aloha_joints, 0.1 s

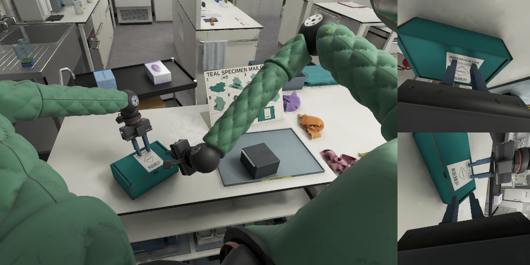R joints 98 20 -127 126 14 -71 27, 663 70 153, 77 28 -58, 54 19 82, 24. L joints 95 31 -121 87 117 -70 64, 794 145 97, -32 -11 -94, 33 -94 0, 30. Torso joints 815. Base. Camera 43 235 774, 72 -31 -62, -39 -92 2
[1.666, 0.546, -2.111, 1.514, 2.034, -1.218, 1.112, 0.27, 1.706, 0.348, -2.221, 2.200, 0.242, -1.244, 0.465, 0.22, 0.815, 0.000, 0.000, 0.000]

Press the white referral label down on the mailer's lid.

[1.680, 0.562, -2.123, 1.597, 2.012, -1.184, 1.170, 0.27, 1.745, 0.426, -2.233, 2.261, 0.230, -1.226, 0.451, 0.30, 0.815, 0.000, 0.000, 0.000]
